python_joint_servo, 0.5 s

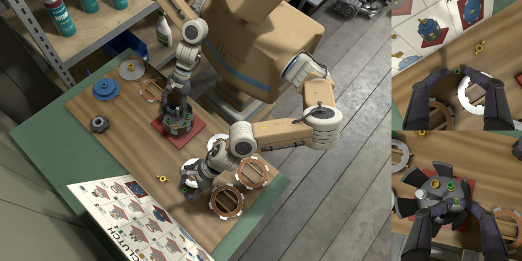R joints 139 -1 -105 110 -65 4 -80, 423 -21 81, 49 11 -87, 22 -98 0, 9, tips 0 -13 145, 0 12 146. L joints 130 31 -123 86 -49 15 -147, 584 229 74, 44 -23 -87, -47 -88 -1, 31, tips 0 24 146, 0 -23 146. Torso joints 293. Base. Camera 731 404 970, -32 -30 -90, -72 70 2
right.servo_j([2.424, -0.025, -1.841, 1.919, -1.133, 0.076, -1.389])
right.gripper.move(0.009)
right.move_thumb(0.000, -0.013, 0.145)
right.move_index(0.000, 0.012, 0.146)
left.servo_j([2.273, 0.532, -2.149, 1.501, -0.860, 0.255, -2.565])
left.gripper.move(0.031)
left.move_thumb(0.000, 0.024, 0.146)
left.move_index(0.000, -0.023, 0.146)
torso.move(0.293)
base.move(0.000, 0.000, 0.000)

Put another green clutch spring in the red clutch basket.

right.servo_j([2.477, -0.003, -1.802, 1.907, -1.156, 0.146, -1.409])
right.gripper.move(0.020)
right.move_thumb(0.000, -0.018, 0.145)
right.move_index(0.000, 0.018, 0.146)
left.servo_j([2.213, 0.544, -2.155, 1.528, -0.819, 0.189, -2.562])
left.gripper.move(0.017)
left.move_thumb(0.000, 0.017, 0.147)
left.move_index(0.000, -0.016, 0.147)
